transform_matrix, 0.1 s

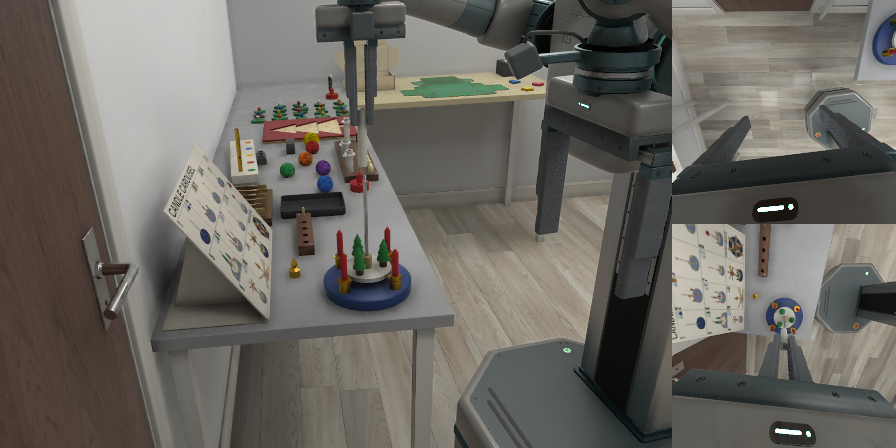R 539 36 314, 0 0 -100, -99 16 0, 13. L 414 442 260, 0 0 -100, 0 -100 0, 128. Base. Camera 766 892 541, -18 -89 -42, -97 22 -4
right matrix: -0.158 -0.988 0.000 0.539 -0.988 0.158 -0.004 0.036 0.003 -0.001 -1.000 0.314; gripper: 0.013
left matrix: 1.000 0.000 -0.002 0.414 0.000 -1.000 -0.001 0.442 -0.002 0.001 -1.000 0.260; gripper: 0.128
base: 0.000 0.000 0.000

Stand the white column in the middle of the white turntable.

right matrix: -0.157 -0.988 0.000 0.539 -0.988 0.157 -0.001 0.038 0.001 0.000 -1.000 0.308; gripper: 0.008
left matrix: 1.000 0.000 -0.001 0.414 0.000 -1.000 0.000 0.441 -0.001 0.000 -1.000 0.260
